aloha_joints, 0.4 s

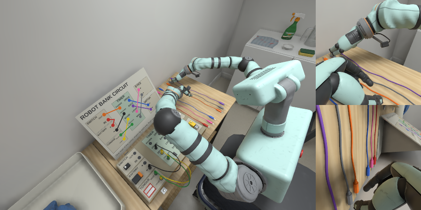R joints 91 68 -65 87 111 -39 -63, 719 -184 880, 73 0 -68, -1 100 0, 12, tips 13 22 105, 13 56 106, 5 37 62. L joints 140 41 -122 94 11 23 157, 531 -106 920, -48 -55 -68, -80 59 9, 11, tips 13 -23 105, 13 -56 105, 6 -37 62. Torso joints 104. Base. Camera 221 446 1568, 48 -43 -77, -74 -67 -9
[2.446, 0.715, -2.125, 1.640, 0.191, 0.403, 2.740, 0.14, 0.013, -0.023, 0.105, 0.013, -0.056, 0.105, 0.006, -0.037, 0.062, 1.581, 1.193, -1.140, 1.522, 1.943, -0.677, -1.106, 0.14, 0.013, 0.022, 0.105, 0.013, 0.056, 0.106, 0.005, 0.037, 0.062, 0.104, 0.000, 0.000, 0.000]

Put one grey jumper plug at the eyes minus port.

[2.437, 0.716, -2.121, 1.644, 0.193, 0.391, 2.736, 0.14, 0.013, -0.023, 0.105, 0.013, -0.056, 0.105, 0.006, -0.036, 0.062, 1.578, 1.187, -1.142, 1.520, 1.934, -0.670, -1.103, 0.14, 0.013, 0.022, 0.105, 0.014, 0.056, 0.106, 0.005, 0.036, 0.062, 0.104, 0.000, 0.000, 0.000]
